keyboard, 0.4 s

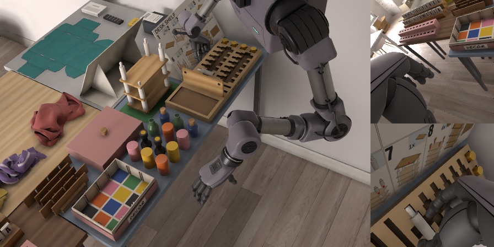R -49 1263 1540, 5 86 -50, 40 44 80, 20, tips 15 22 124, 23 71 126, 5 43 74, -11 40 66, -27 38 59. L -7 1055 671, 8 100 -5, 97 -7 23, 96, tips 15 12 123, 26 -105 124, 5 -106 125, -16 -106 122, -40 -102 103. Base. Camera 1377, -7 75 66, 100 9 0

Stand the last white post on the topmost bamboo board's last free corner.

R> d31 f26 s7 i11 e5 l15 x1
